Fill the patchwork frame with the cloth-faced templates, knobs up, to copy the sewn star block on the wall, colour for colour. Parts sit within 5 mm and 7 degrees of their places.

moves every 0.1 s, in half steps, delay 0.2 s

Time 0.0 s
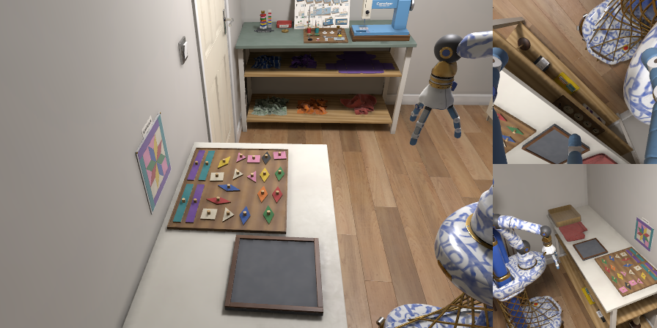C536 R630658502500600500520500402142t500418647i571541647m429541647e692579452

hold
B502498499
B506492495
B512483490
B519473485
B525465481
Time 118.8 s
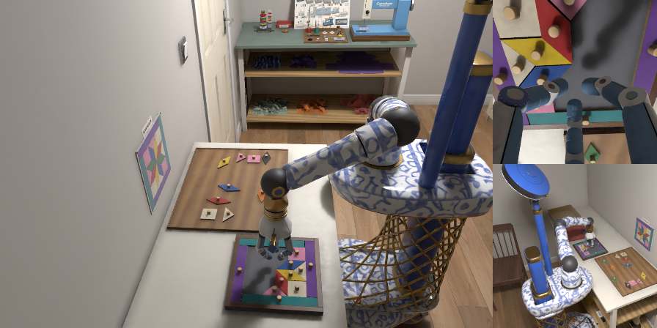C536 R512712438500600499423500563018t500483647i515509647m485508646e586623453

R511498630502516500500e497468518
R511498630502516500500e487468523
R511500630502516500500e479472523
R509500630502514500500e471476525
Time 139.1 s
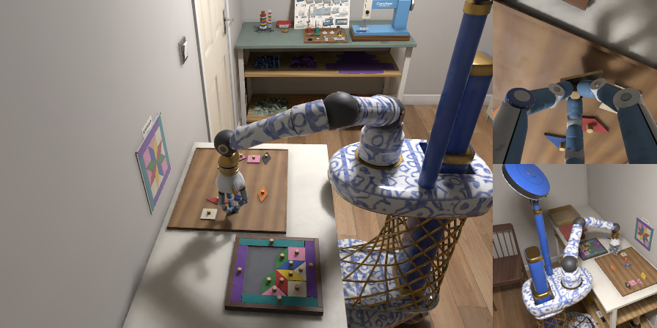C536 R481712484500600500404500529007t500489646i510506646m490506646e554621472

R552500442498564500500e554502462
R554500442500564500500e555504464
R554500442500564498500e555506468
R554500440500562498500e555508470
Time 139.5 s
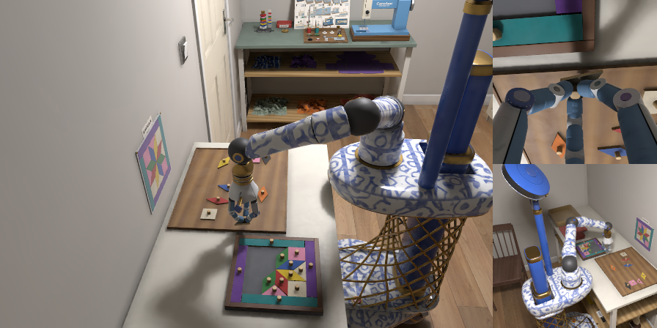C536 R493712470500600500431499572007t500489646i510506646m490506646e568621461

R552500442500562500500e557508472
R552500444500562500500e557510474
R548502448498558500500e551512478
R542504452498552500500
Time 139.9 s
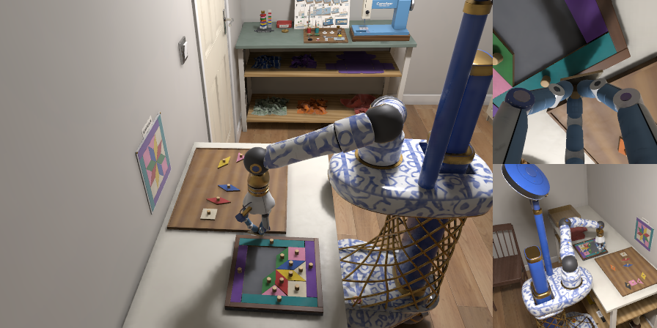C536 R503712459500600501465500594007t500489646i510506646m490506646e577622456

R533506463500542500500
R525506473500530500500
R515506483500518500500
R510504490500510498500
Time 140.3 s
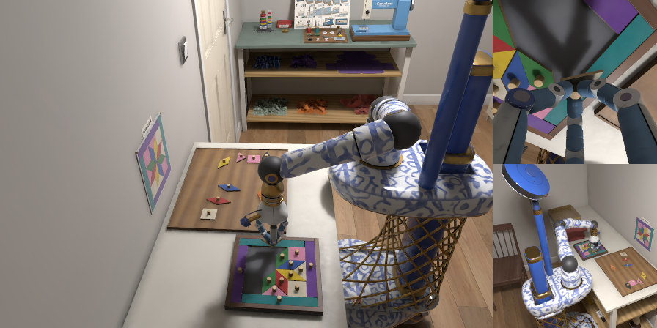C536 R511713449500600500501500600007t500489646i510506646m490506646e588625452

R504502496500506498500
hold
hold
R500508500
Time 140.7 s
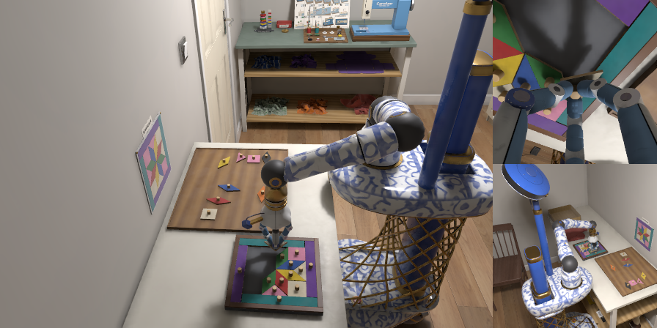C536 R512714448501600500506500600007t500489646i510506646m490506646e589625451

R500516500500502500500
R500518500
R500516502
R500516502
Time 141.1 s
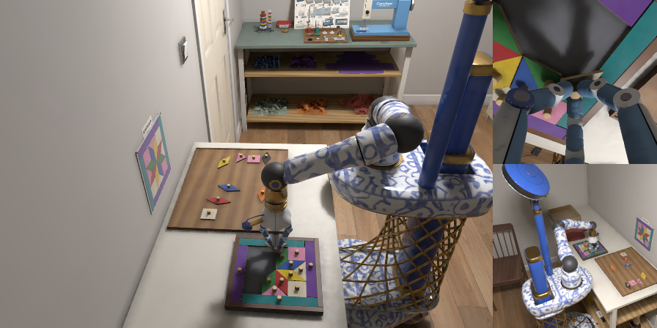C536 R512716448501600500507500600007t500489646i510506646m490506646e588626451

R500514500
R502508500
R502504502
R502502502
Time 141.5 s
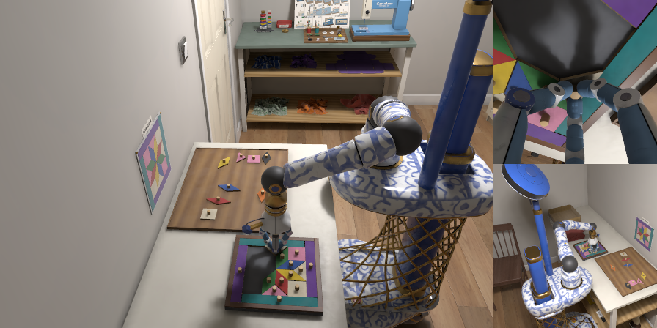C536 R512719448501600500507499600007t500489646i510506646m490506646e588628451

R502500502
hold
R502500500
hold
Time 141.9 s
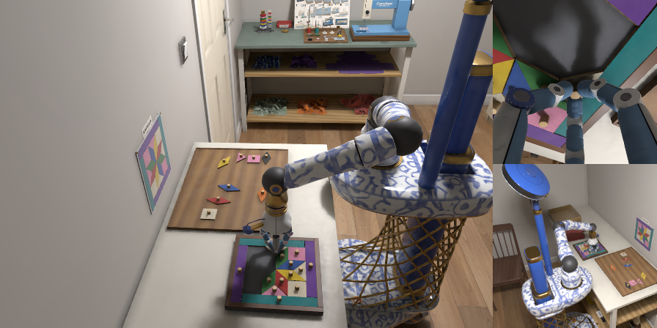C536 R513720448501600500507500600007t500489646i510506646m490506646e588628451

hold
Rt500506498i492495496m507495496
R500500500t500502499i497498499m503498499
Rt500499500i501500500m499500500
Ri501501500m499501500
Rt500498500i502501500m499501500
R500498500t500498500m498501500
R500490500t500497500i503502500m497502500e506500498
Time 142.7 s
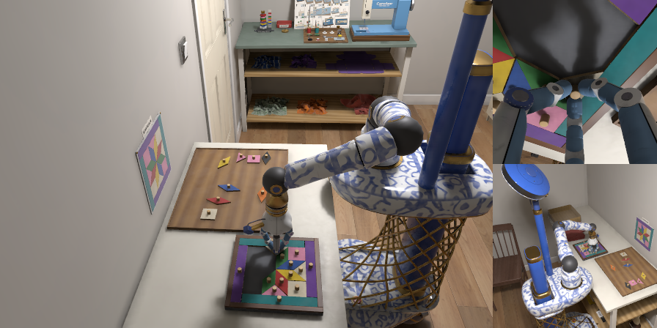C536 R513720448501600500507500600010t500487646i512506647m488506647e588628451

R498480500
R498474502t500498500
R494470506500498500500t500498500
R481472517500490500500
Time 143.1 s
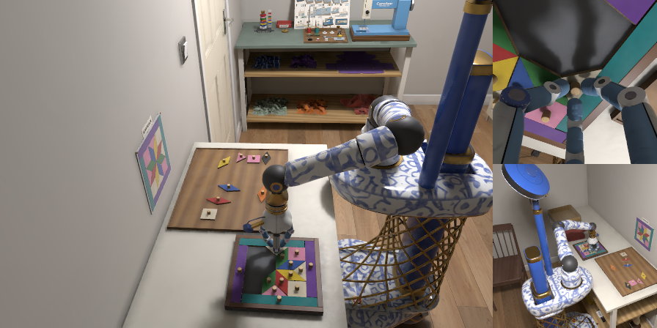C536 R513717448500600500507500600016t500484646i514508647m486508647e589627450

R463480530500480500500
R444486544500468500500e449496516
R428490557500460500500e433500523
R417496565500454500500e419504529
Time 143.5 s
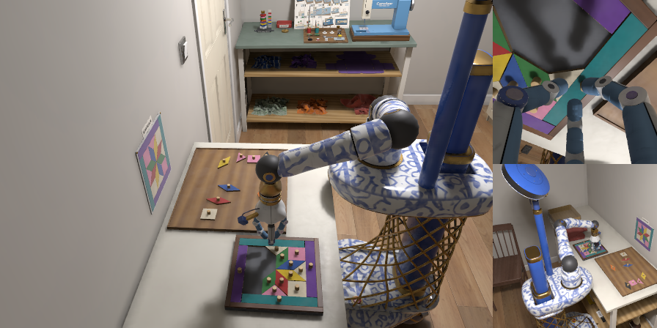C536 R508712453500600500497500600018t500483646i515508647m485508647e586624453

R411498570500450500500e413506538
R411500572500450502500e416508541
R411500572500450502500e414512548
R409500570500450500500e416518553
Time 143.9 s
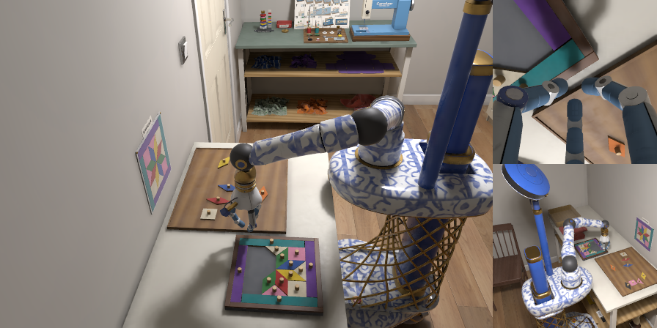C536 R490711466501600500463500593018t500483646i515508647m485508647e569625459

R411500570500450500500e416522559
R419502565498454502500
R428504557498458502500
R444506544500468502500
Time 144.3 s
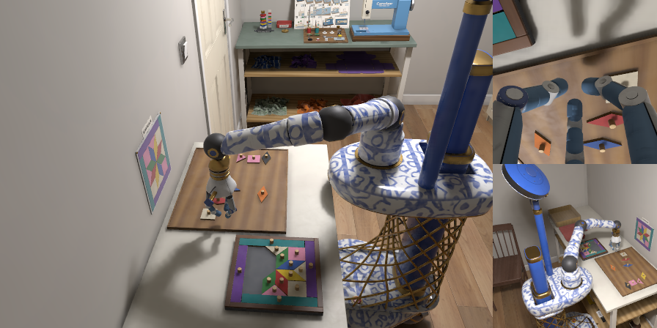C536 R469712483500600500430500571018t500483646i515508647m485508647e547630474

R457506534500476502500
R473506521500484500500
R484504513500492500500
hold
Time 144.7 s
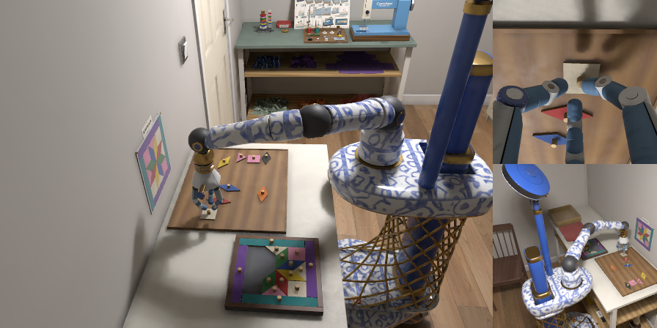C536 R460713490500600500418500557018t500483646i515508647m485508647e540633481

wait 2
R500500500
R500502500
R500512500
R500522502
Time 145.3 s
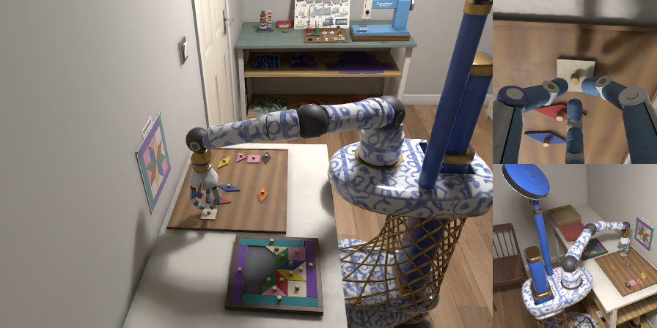C536 R459713491500600500417500555018t500483646i515508647m485508647e538634484

R500528502
R500528502t500502500i497499500m503499500
R500522500t500505500i495498500m504498500
R500514500i495497500m504497500
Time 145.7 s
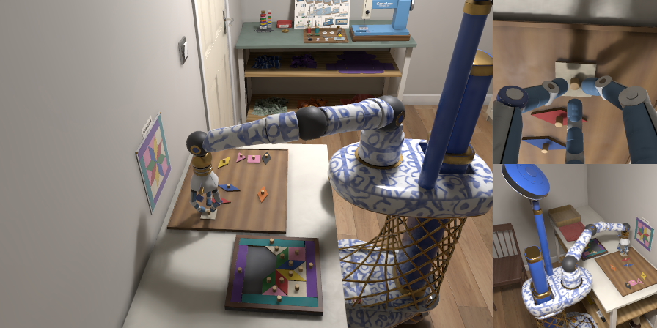C536 R459717491500600500417500555018t500483646i515508647m485508647e537636484

Rt500505500i495497500m505497500
Rt500505500i495497500m505497500
Rt500502499i497498498m503498498
Rt500505497i492496495m507496495
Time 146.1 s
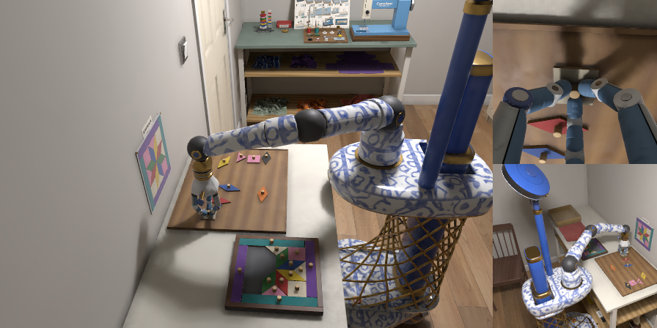C536 R459721491500600500417500555009t500487647i511506647m489506647e537638484

Rt500508495i489493492m511494492
hold
hold
R500490500i490494494m510494494
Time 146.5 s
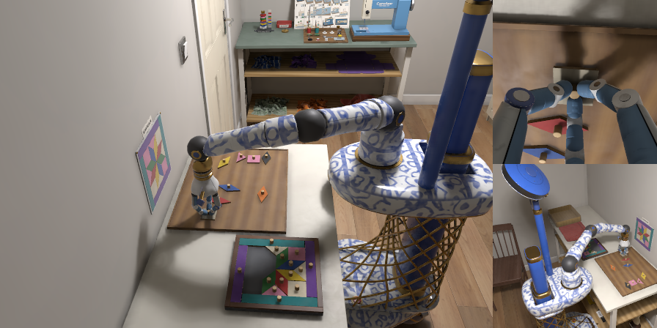C536 R459721491500600500417500555007t500488646i510506646m490506646e537638484

R502480500e504494496
R502472498e506490496
R506472494e508486494
R517474481e519478483
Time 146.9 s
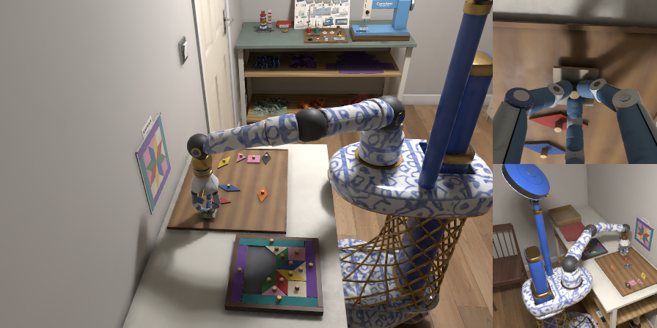C536 R459717491500600500417500555007t500488646i510506646m490506646e538637483

R531478465500498500500e531476469
R548484444e546474454
R563490429e558472446
R575496419e568474443
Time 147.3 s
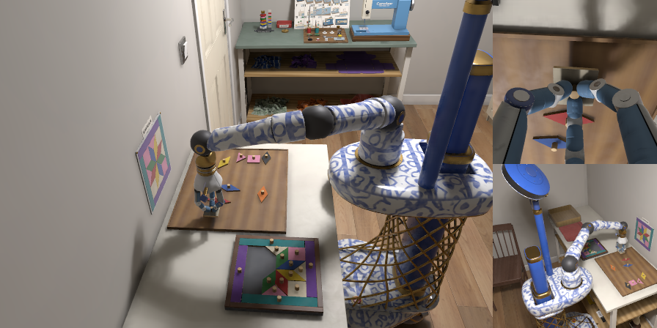C536 R465713484500600500416500555007t500488646i510506646m490506646e544631477

R577498413e572478445
R578498411500498500500e572482449
R577500413e570484455
R571502419e563490463
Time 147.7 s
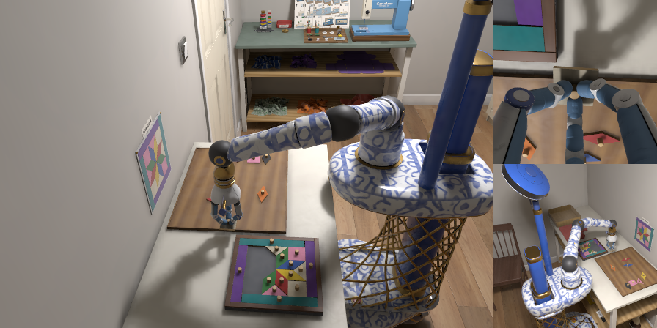C536 R479712468499600500416499555007t500488646i510506646m490506646e555627468

R563504429e555492472
R550506444e541498478
R538506458500498498500e529502485
R523506473
